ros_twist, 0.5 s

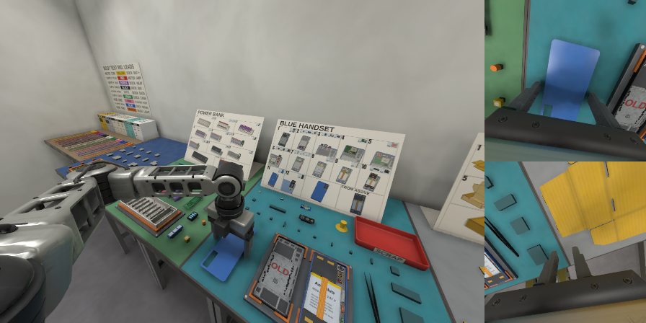R 321 -258 83, 0 0 -100, -19 -98 0, 28. L 358 219 20, 0 1 -100, -2 -100 -1, 91. Base. Camera 119 46 422, 77 45 -46, 50 -87 0

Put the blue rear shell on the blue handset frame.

right_twist: {linear: {x: 0.000, y: 0.000, z: 0.000}, angular: {x: 0.00, y: 0.00, z: 0.00}}
right_gripper: {position: 0.028}
left_twist: {linear: {x: 0.000, y: 0.000, z: -0.003}, angular: {x: 0.00, y: 0.00, z: 0.00}}
left_gripper: {position: 0.071}
cmd_vel: {linear: {x: 0.000, y: 0.000}, angular: {z: 0.000}}
